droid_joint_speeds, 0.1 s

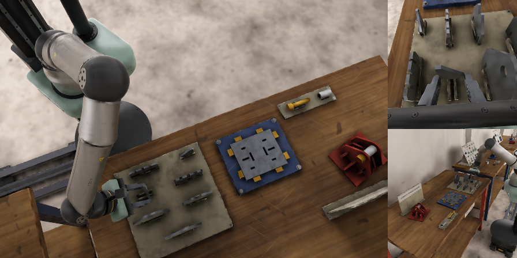R joints 1 50 -47 114 -99 -82 -157, 481 -145 42, 33 62 -71, 88 -48 0, 42. Torso joints 529. Camera 693 -165 1045, -21 27 -94, 77 63 0

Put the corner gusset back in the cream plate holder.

[-0.02, 0.09, -0.04, 0.00, 0.07, -0.05, -0.06, 0.71, 0.003]
